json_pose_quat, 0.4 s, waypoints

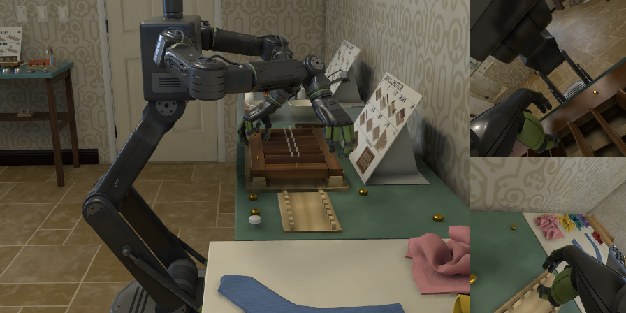R 484 -463 152, 0 0 -100, 50 -87 0, 32, tips 15 24 124, 24 70 125, 6 70 125, -10 40 67, -21 39 59. L 280 -64 67, -1 -5 -100, 100 1 -1, 47, tips 15 -15 124, 24 -77 125, 6 -78 125, -10 -41 62, -22 -40 57. Base. Camera 245 -1896 588, -2 95 -30, 100 1 -2
{"right": {"position": [0.484, -0.463, 0.152], "rotation": [0.000, -0.966, -0.259, 0.000], "gripper": 0.032, "thumb": [0.015, 0.024, 0.124], "index": [0.024, 0.070, 0.125], "middle": [0.006, 0.070, 0.125], "ring": [-0.010, 0.040, 0.067], "little": [-0.021, 0.039, 0.059]}, "left": {"position": [0.280, -0.064, 0.067], "rotation": [0.013, 0.704, 0.710, -0.021], "gripper": 0.047, "thumb": [0.015, -0.015, 0.124], "index": [0.024, -0.077, 0.125], "middle": [0.006, -0.078, 0.125], "ring": [-0.010, -0.041, 0.062], "little": [-0.022, -0.040, 0.057]}, "base": [0.000, 0.000, 0.000]}

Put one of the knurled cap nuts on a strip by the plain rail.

{"left": {"position": [0.280, -0.064, 0.141], "rotation": [0.003, 0.704, 0.710, 0.003], "index": [0.024, -0.078, 0.125], "middle": [0.006, -0.079, 0.125], "ring": [-0.010, -0.041, 0.066], "little": [-0.021, -0.039, 0.059]}}
